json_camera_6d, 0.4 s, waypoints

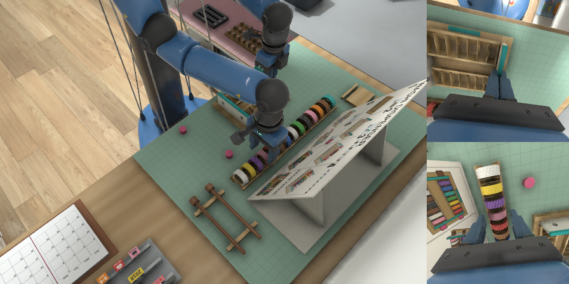R 135 24 895, 5 55 83, -67 -60 43, 54. L 176 -198 1044, 5 55 83, 74 -58 34, 7. Base. Camera 832, -5 -55 -83
{"right": {"position": [0.135, 0.024, 0.895], "rotation": [-0.738, 0.582, -0.343, -0.674, -0.599, 0.433], "gripper": 0.054}, "left": {"position": [0.176, -0.198, 1.044], "rotation": [-0.670, -0.601, 0.437, 0.741, -0.578, 0.342], "gripper": 0.007}, "base": [0.000, 0.000, 0.000]}

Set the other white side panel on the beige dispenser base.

{"right": {"position": [0.135, 0.024, 0.895], "rotation": [-0.738, 0.582, -0.343, -0.674, -0.599, 0.433], "gripper": 0.054}, "left": {"position": [0.176, -0.198, 1.046], "rotation": [-0.670, -0.600, 0.437, 0.741, -0.578, 0.342], "gripper": 0.026}, "base": [0.000, 0.000, 0.000]}
